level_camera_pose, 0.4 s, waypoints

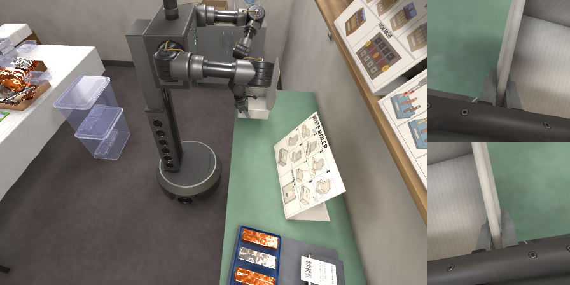R 179 878 970, 37 93 -4, -11 0 -99, 9. L 205 873 1179, 37 93 -4, -11 0 -99, 9. Base. Camera 978, -2 75 66, 100 2 0
R545720493537593496489500401009 L551718545537593496489500401009 B500500500

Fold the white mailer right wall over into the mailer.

R545720493537593496490500401008 L551718544537593496489500401006 B499500496
